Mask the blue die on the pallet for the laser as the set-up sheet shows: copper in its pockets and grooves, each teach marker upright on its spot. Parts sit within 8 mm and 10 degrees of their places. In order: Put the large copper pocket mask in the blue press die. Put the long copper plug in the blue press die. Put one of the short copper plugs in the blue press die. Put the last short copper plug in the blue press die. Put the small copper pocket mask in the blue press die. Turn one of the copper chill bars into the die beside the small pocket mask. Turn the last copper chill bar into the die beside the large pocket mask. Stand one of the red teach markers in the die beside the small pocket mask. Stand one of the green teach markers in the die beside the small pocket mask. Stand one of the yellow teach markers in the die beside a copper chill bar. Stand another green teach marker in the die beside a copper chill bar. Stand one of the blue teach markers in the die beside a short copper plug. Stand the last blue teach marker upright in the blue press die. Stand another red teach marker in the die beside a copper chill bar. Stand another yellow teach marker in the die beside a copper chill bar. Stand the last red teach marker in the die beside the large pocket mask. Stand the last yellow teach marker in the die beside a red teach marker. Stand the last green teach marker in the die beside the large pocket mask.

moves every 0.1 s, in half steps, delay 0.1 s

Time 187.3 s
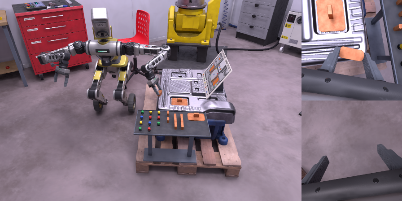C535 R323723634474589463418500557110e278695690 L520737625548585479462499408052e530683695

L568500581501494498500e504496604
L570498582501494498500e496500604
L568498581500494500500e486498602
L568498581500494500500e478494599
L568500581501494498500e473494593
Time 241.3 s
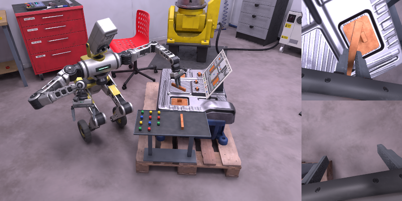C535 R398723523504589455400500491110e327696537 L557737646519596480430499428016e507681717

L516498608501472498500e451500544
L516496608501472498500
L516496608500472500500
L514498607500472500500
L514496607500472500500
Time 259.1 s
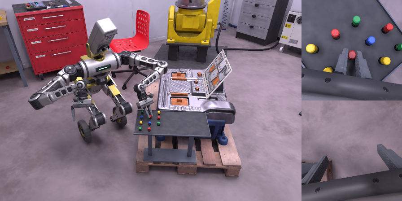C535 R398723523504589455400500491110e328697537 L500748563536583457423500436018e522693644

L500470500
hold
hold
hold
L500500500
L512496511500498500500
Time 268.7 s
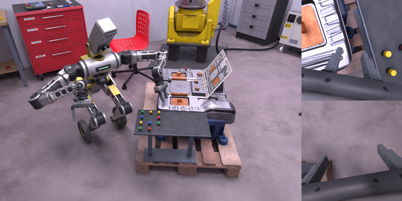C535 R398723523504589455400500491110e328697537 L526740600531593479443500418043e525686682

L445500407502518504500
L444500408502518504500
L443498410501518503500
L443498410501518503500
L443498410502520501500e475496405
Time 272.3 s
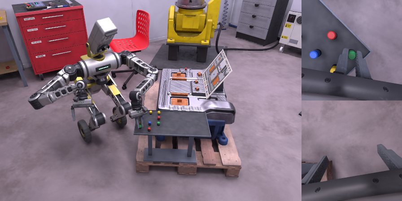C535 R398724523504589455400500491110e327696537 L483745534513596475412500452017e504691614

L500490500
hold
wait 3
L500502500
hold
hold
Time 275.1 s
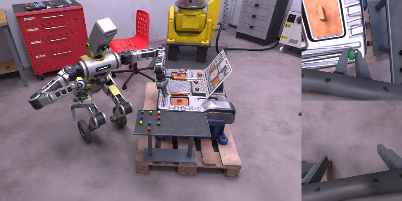C535 R398723523504589455400500491110e327696537 L530740620525596488457500410017e520685696

L540498600500480500500
L539500602500482500500
L537500601502482501500e442490570
L537500601502480501500
L536500603501480498500
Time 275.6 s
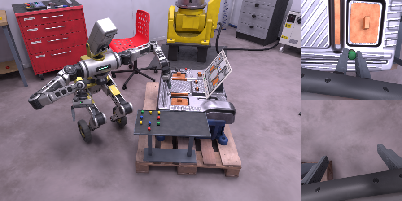C535 R398724523504589455400500491110e327696537 L541740648526596493474500403017e505680719

L534500603501480498500
L534500603500480500500
L532500605500482500500e445494535
L530500605502482501500e451500529
L529500602502480501500
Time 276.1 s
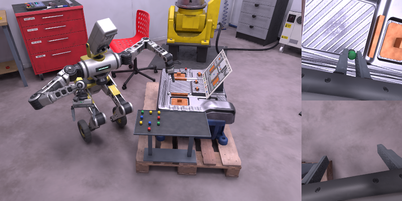C535 R398724523504589455400500491110e328697537 L550740677527596498493500400017e489677731

L528500604501480498500
L527500606501480498500
L525500605500480500500
L524500606500480500500
L523500608501480498500e483510508
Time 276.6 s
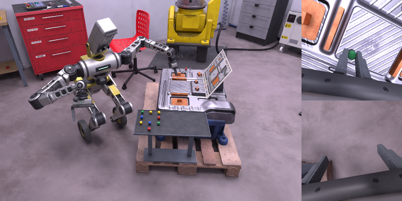C535 R398723523504589455400500491110e327696537 L558740706527596503512500401017e479676736

L521500607501480498500
L520500606500480500500
L519498607502480501500
L519498607503480499500
L517500606501480498500
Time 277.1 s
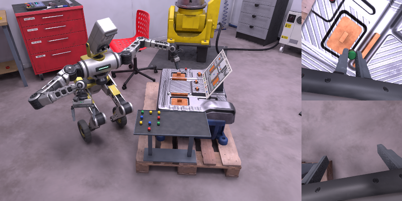C535 R398723523504589455400500491110e327696537 L563740737525596508531500405017e477678737

L515502605501480498500
L513512598501480498500
L512528586500482500500
L507550553502490501500
L504566519
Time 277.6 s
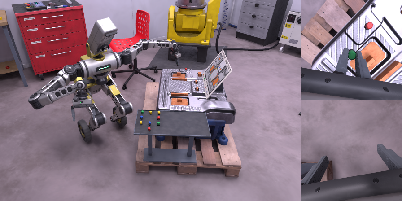C535 R398723523504589455400500491110e327696537 L566744763524596512547499412017e484682734

L502564504
L501552498
L501538498
L501528498
L500514500
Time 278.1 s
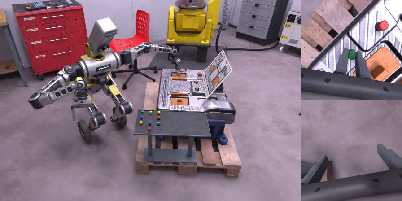C535 R398723523504589455400500491110e327696537 L567759764524596513547500412017e488689731

hold
hold
L500502500
hold
hold
hold
L500500500
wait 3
L500500500500500500517
hold
hold
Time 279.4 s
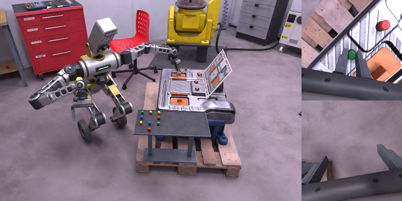C535 R398723523504589455400500491110e327696537 L567760764524596513547500412032e488689731

hold
L500496500
L500474500
L499448497500500500509
L498426489
L495420475500504500500
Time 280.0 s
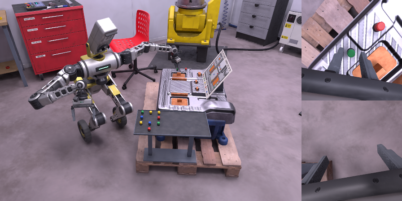C535 R398723523504589455400500491110e327696537 L567754764524596513547500412043e487687732

L491444438499512502500
L487476406499520502500
L483494394499522502500
L480500392499520502500
L481502390498520503500
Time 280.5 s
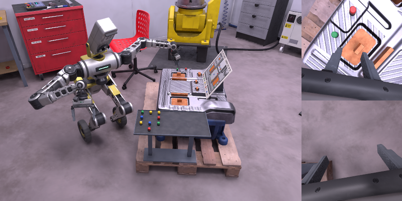C535 R398723523504589455400500491110e327696537 L564741748525596511537501407043e479679736

L479502389498522503500
L477502389498522503500
L475500391499522502500
L474500393499520502500e509502497
L474500393498520503500
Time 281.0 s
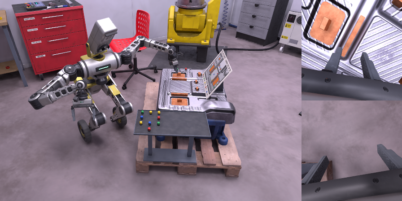C535 R398723523504589455400500491110e328696537 L558741715524597505516501401043e477676736

L473500391498520503500
L470500395499520502500
L468498395499522502500
L468498395499522502500
L466500397501520503500e545510477
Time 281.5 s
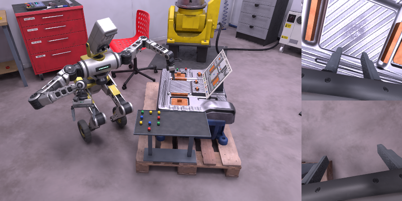C535 R398723523504589455400500491110e327696537 L551741688523597500499500400043e484675733

L465500396501520503500e552516470
L465498396499520502500
L464500397499520502500
L461500398499520504500
L458500398501520503500
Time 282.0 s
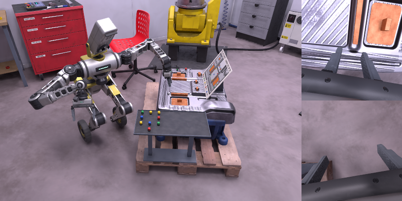C535 R398723523504589455400500491110e328696537 L540741656521598495477500403043e499678724

L458500398499520502500
L457500400499520502500
L457498400501520503500
L454498401501520503500
L454500401501520503500e547514404
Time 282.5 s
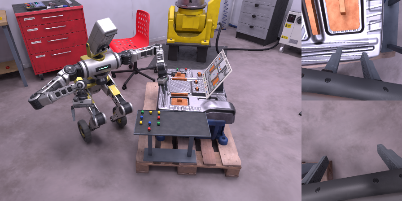C535 R398723523504589455400500491110e328696537 L528740628518598492459500409043e516683705

L453500402500522500500
L450498403500522500500
L450498403501520503500
L450498403501520503500
L448498403499522502500
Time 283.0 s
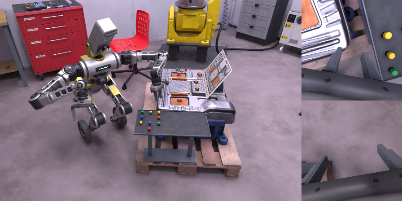C535 R398723523504589455400500491110e328696537 L515740601514598490442500419043e525687676

L446500405500522500500e495502395
L445500407502522501500
L445498407501522503500
L445498407499520502500
L442498407499520502500
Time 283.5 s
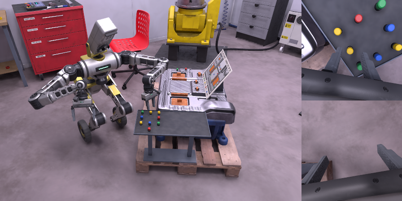C535 R398723523504589455400500491110e327696537 L500740574510599489426500433043e523689646

L443498410502522501500
L447498415500522500500e455492418
L454500429499518502500
L474500460499510502500
L494500488
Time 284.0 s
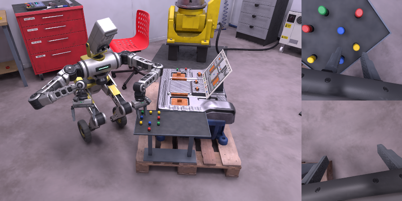C535 R398723523504589455400500491110e327696537 L485739551507599488414500448043e511688622

hold
hold
L500520500
L500540500
L500546500
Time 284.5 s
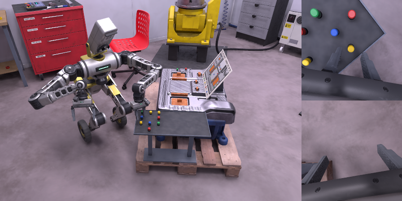C535 R398723523504589455400500491110e327696537 L484741549507599488414500449043e510689621

L500540500
L500532500
L502526501
L500516500
L500506500
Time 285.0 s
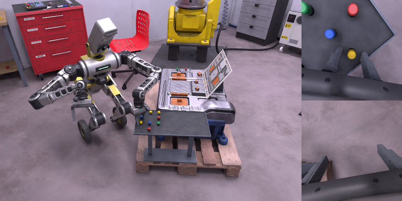C535 R398723523504589455400500491110e327696537 L484751549507599488414500449043e510695622

L500500500
L500500500500500500460
L500500500500500500460
L500500500500500500460
L500500500500500500483
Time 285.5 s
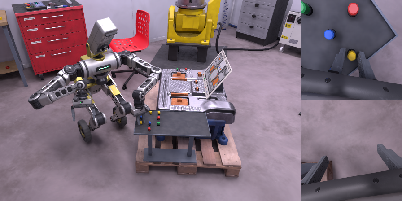C535 R398723523504589455400500491110e327696537 L484752549507599488414500449017e510695622

L500498500
L500484500
L500468500
L500456500
L500452500
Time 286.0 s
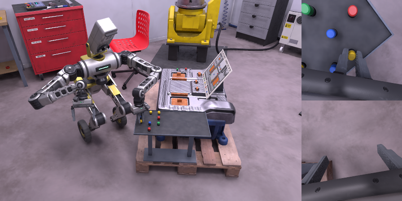C535 R398723523504589455400500491110e327696537 L484747549507599488414500449017e510693622

L500470500
hold
L500500500
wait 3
L516492523500496500500e517490521
L532484549500490500500e533486544
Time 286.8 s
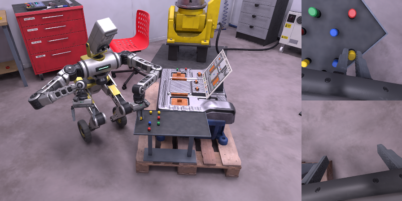C535 R398723523504589455400500491110e327696537 L484742549507599488414500449017e510691621

L542488565500486500500e540490562
L548496574502484501500
L554500583502484501500
L558500588501482498500
L559500591501482498500
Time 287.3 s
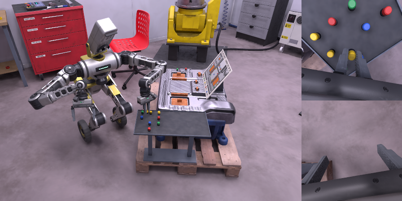C535 R398723523504589455400500491110e327696537 L496740567508599488421499439017e521689640

L559500591502482501500
L558502588502480501500
L558500588500480500500
L559500591500482500500e499486601
L559500591503482499500
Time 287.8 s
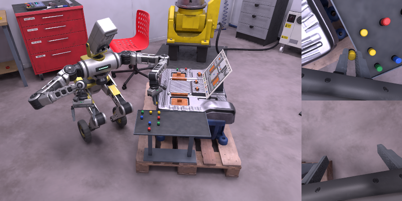C535 R398723523504589455400500491110e327696537 L512740592510599490434499425017e526688668

L558500588503482499500
L557502590500482500500
L557500590500482500500
L560498590500480500500
L560500590502480501500
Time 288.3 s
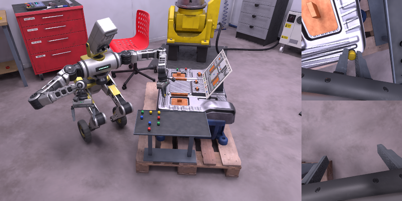C535 R398723523504589455400500491110e327696537 L528740618512599492448499415017e521685694

L559500591501482498500
L557500590501482498500
L557500590500482500500
L558500588500482500500
L560500590500482500500e468496539
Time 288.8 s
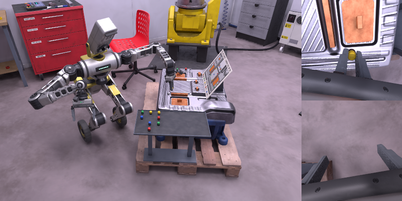C535 R398723523504589455400500491110e327696537 L544740643513599495464500407017e510681713

L559500591502482501500e470498533
L557500590501480498500e476496525
L557500590501480498500e478494521
L559500591501482498500e485498514
L559500591500482500500e493502507
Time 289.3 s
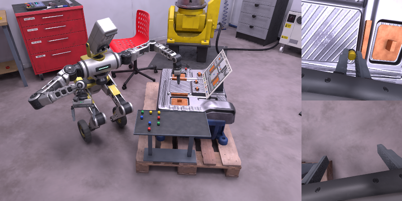C535 R398723523504589455400500491110e327696537 L561740668513599497481500402017e503679721

L557500590500482500500
L558498588501482498500
L558500588501482498500
L556508585501482498500
L549520577503484499500
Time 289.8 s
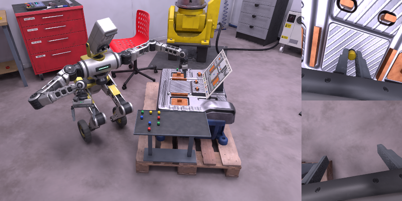C535 R398723523504589455400500491110e327696537 L577740694514599499499499400017e503679721

L532544549503490499500
L514564522501494498500
L504564505
L500552500
L500538500
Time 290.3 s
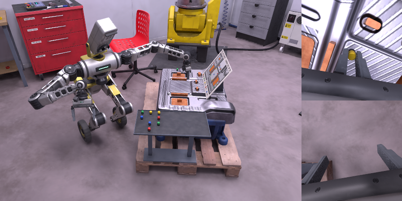C535 R398723523504589455400500491110e327696537 L584752705514599501508500400017e507681716

L500526500
L501514498
hold
hold
L500500500
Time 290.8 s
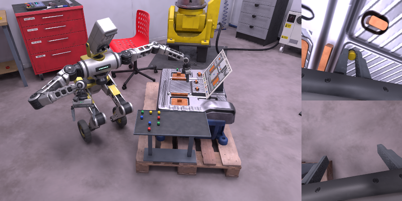C535 R398723523504589455400500491110e327696537 L584758705514599501508500400017e509682715

hold
hold
hold
L500502500500500500517
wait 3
L500490500
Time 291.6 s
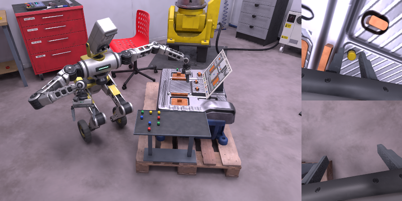C535 R398723523504589455400500491110e327696537 L584758705514599501508500400034e509682715

L500466500
L496444495500502500509
L488426482499504502500
L476430464499508502500
L457458439500514500500
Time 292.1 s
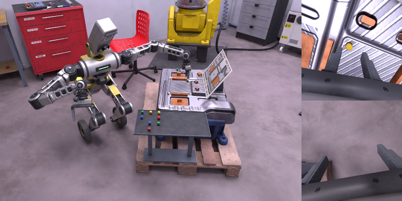C535 R398723523504589455400500491110e327696537 L582745703514599500505500400043e506680718

L443486417500518500500
L437498411500520500500
L435500411500520500500
L433500410499520502500e494502505
L433500410499520502500e505508496
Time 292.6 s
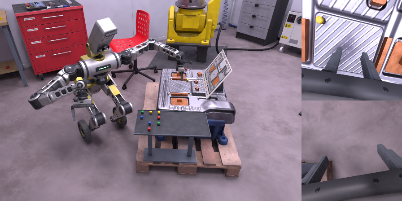C535 R398723523504589455400500491110e327696537 L566741680515599499488500401043e501677723

L436500410499520502500
L435500411499520502500
L433500413501520503500
L432500412499520502500
L433500413500520500500
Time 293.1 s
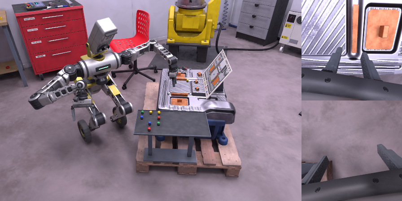C535 R398723523504589455400500491110e327696537 L548741655513599496469500405043e504679720

L432500415500520500500
L433500413499518502500
L432498415499518502500
L432498415500520500500
L432498415500520500500
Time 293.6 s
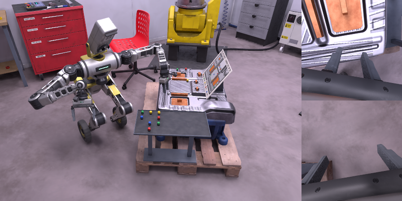C535 R398723523504589455400500491110e327696537 L531741634512599494454500411043e513682708

L430500415499520502500e541516416
L431500416499520502500
L431498416500520500500
L430498415500520500500
L430498415499520502500
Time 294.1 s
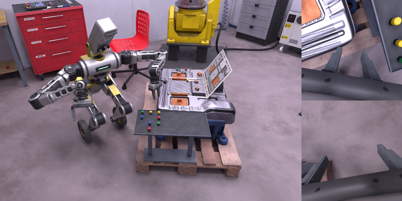C535 R398723523504589455400500491110e327696537 L510740608511599492436501423043e524687685

L431498416499520502500e506510392
L430498418500520500500e499504392
L432498419500520500500
L436500424500520500500
L449500441497516501500
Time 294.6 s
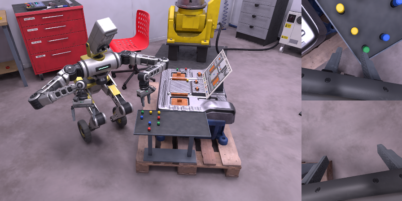C535 R398723523504589455400500491110e327696537 L491740585509599490422501437043e525690654

L474500470
L493500493
L500500500500500500500
hold
L502506501
L502524501
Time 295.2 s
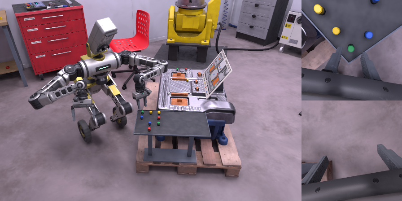C535 R398723523504589455400500491110e327696537 L486740579508599489419500441043e522691644

L500540500
L500544500
L500538500
L500532500
L500524500
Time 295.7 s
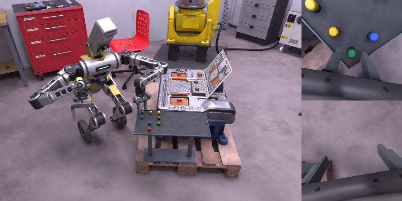C535 R398723523504589455400500491110e327696537 L486749579508599489419500441043e522695645

hold
hold
L500500500500500500460
L500500500500500500460
L500500500500500500475
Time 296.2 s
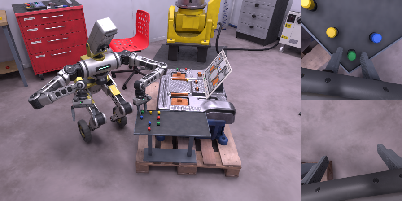C535 R398723523504589455400500491110e327696537 L486752579508599489419500441025e521697645

hold
hold
L500486500
L500470500e504478498
L500458500
L500454500
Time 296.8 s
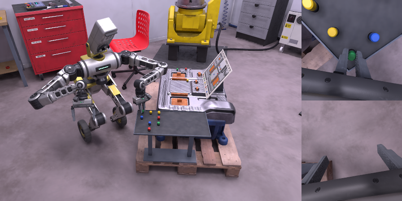C535 R398723523504589455400500491110e327696537 L486749579508599489419500441017e522695645

L500466500
L500486500
hold
hold
L521492519500494500500
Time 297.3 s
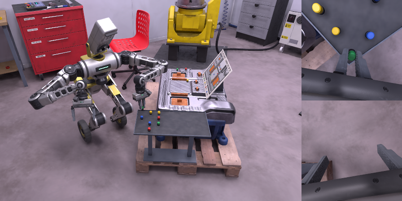C535 R398723523504589455400500491110e327696537 L486742579508599489419500441017e522692644

L541486540500486500500
L555490555500482500500
L561496564500480500500
L567500572500478500500
L569500579500476500500
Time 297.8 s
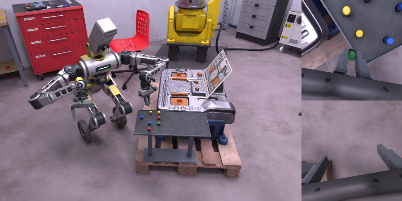C535 R398723523504589455400500491110e327696537 L497740590510599490427500431017e525690660

L567500582502476501500
L564500583502476501500
L563500585501476498500
L561500588501476498500
L557500590500476500500
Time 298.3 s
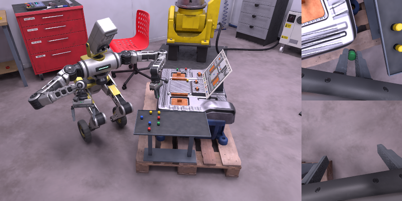C535 R398723523504589455400500491110e327696537 L515740613511599492445500416017e523687688

L554500591500478500500
L553500592500478500500
L550500593502476501500
L546500595503476499500e449484567
L545500597501478498500
